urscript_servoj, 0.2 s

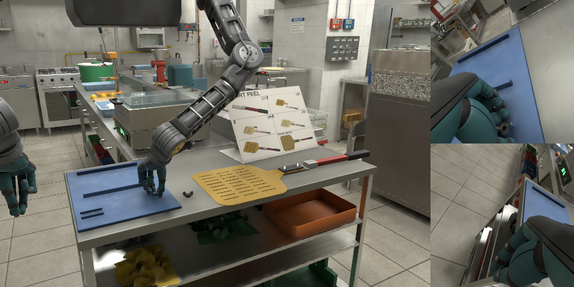R joints 18 64 -53 96 79 -81 -139, 321 -386 135, 18 -3 -98, -93 31 -18, 0, tips 15 42 125, 24 51 126, 7 51 125, -10 41 61. L joints 38 12 -104 75 -98 63 78, 181 -16 25, 0 1 -100, 97 24 0, 28, tips 15 -25 124, 24 -68 125, 6 -68 125, -10 -41 66. Torso joints 668. Base. Camera 1094 -365 484, -81 51 -30, 53 85 -1
servoj([0.3184, 1.1128, -0.9325, 1.6727, 1.3785, -1.4133, -2.4226]) # right
rq_move(255) # right
set_thumb([0.015, 0.042, 0.125]) # right
set_index([0.024, 0.051, 0.126]) # right
set_middle([0.007, 0.051, 0.125]) # right
set_ring([-0.010, 0.041, 0.061]) # right
servoj([0.6663, 0.2023, -1.8099, 1.3107, -1.7093, 1.0976, 1.3585]) # left
rq_move(181) # left
set_thumb([0.015, -0.025, 0.124]) # left
set_index([0.024, -0.068, 0.125]) # left
set_middle([0.006, -0.068, 0.125]) # left
set_ring([-0.010, -0.041, 0.066]) # left
set_torso([0.668])
set_base([0.000, 0.000, 0.0000])

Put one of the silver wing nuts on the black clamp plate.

set_thumb([0.015, 0.047, 0.123]) # right
set_index([0.023, 0.048, 0.125]) # right
set_middle([0.006, 0.050, 0.124]) # right
servoj([0.6642, 0.1985, -1.8103, 1.3055, -1.7097, 1.0963, 1.3574]) # left
rq_move(204) # left
set_thumb([0.015, -0.029, 0.124]) # left
set_index([0.024, -0.063, 0.125]) # left
set_middle([0.006, -0.063, 0.125]) # left
set_base([0.000, 0.000, 0.0002])
